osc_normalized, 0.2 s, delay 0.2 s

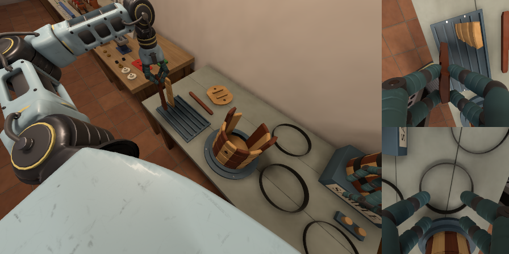R 369 -338 242, 0 0 -100, -99 13 0, 35, tips 19 -26 131, 19 26 131, -19 26 131, -19 -26 131. L 421 393 270, 1 0 -100, 83 -55 1, 4, tips 19 10 130, 19 -11 131, -19 -10 130, -19 11 130. Base. Head 32 59. Camera 109 36 628, 43 27 -86, 52 -85 0

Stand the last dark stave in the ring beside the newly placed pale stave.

[0.002, -0.002, -0.001, 0.000, 0.000, 0.000, 0.36, 0.000, 0.000, 0.000, 0.000, 0.000, 0.000, 0.000, 0.000, 0.000, 0.000, 0.000, 0.000, 0.089, -0.268, 0.004, -0.014, 0.006, -0.369, 1.00, 0.000, 0.000, 0.000, 0.000, 0.000, 0.000, 0.000, 0.000, 0.000, 0.000, 0.000, 0.000, 0.000, 0.000, 0.000, 0.000, 0.000]
